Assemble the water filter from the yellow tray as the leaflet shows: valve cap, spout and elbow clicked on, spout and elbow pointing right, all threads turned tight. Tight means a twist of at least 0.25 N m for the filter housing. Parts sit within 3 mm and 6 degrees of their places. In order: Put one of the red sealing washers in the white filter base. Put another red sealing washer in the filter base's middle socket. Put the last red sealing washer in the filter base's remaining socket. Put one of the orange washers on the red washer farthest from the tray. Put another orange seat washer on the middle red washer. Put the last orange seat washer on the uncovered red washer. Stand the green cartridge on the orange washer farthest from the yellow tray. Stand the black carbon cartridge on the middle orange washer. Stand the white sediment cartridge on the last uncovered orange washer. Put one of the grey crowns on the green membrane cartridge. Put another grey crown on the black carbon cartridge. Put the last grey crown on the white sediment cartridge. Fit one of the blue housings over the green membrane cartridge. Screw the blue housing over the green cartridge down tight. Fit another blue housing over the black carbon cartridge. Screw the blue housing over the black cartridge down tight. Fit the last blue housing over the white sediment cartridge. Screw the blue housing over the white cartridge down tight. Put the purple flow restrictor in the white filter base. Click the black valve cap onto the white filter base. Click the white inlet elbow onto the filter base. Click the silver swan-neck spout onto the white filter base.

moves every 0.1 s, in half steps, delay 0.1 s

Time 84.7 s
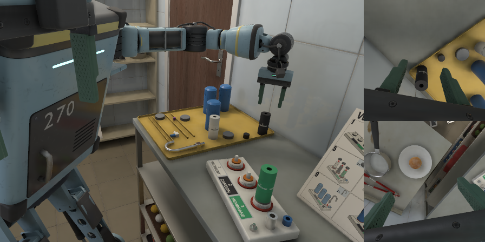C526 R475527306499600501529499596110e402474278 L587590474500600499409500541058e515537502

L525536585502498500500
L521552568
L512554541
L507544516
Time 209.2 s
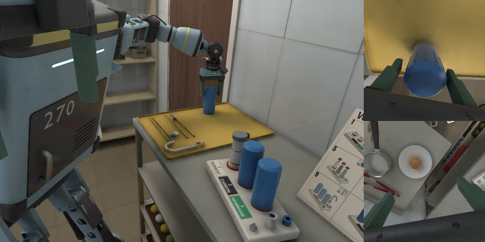C526 R475527306499600501529500596110e402474278 L541610546500600500404500473067e467534537

hold
hold
hold
L500478500
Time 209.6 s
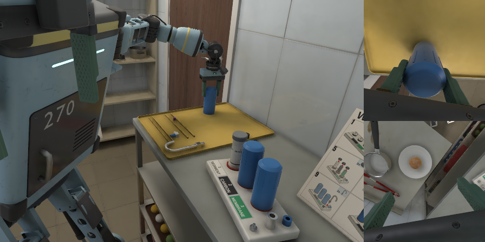C526 R475527306499600501529500596110e402474278 L541610546500600500404500473057e467534537

L500452498e487504505
L502428492
L501412486500498500500
L501406474500496502500
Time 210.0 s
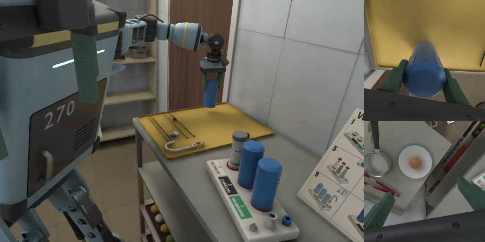C526 R475527306499600501529500596110e402474278 L541598545500600500404500472057e464534537

L502406460500496502500
L506412444500492500500
L506420430500490500500
L507434418500488500500
